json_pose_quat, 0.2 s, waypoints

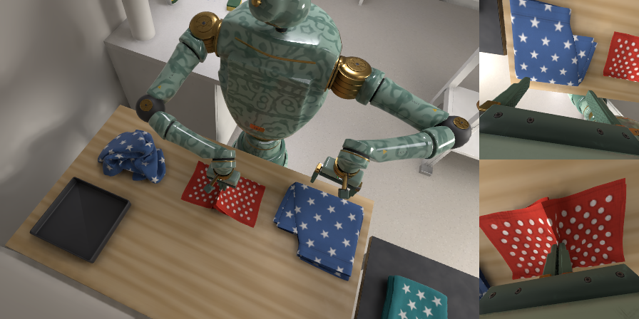R 385 -38 51, 0 0 -100, 2 -100 0, 3. L 320 311 226, -1 0 -100, -8 -100 0, 109. Base. Camera 827 155 1090, -48 -15 -86, -38 92 5
{"right": {"position": [0.385, -0.038, 0.051], "rotation": [0.001, -1.000, -0.010, -0.002], "gripper": 0.003}, "left": {"position": [0.320, 0.311, 0.226], "rotation": [0.001, 0.999, -0.042, -0.003], "gripper": 0.109}, "base": [0.000, 0.000, 0.000]}

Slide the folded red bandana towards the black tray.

{"right": {"position": [0.385, -0.039, 0.083], "rotation": [0.001, -1.000, -0.019, -0.002], "gripper": 0.000}}
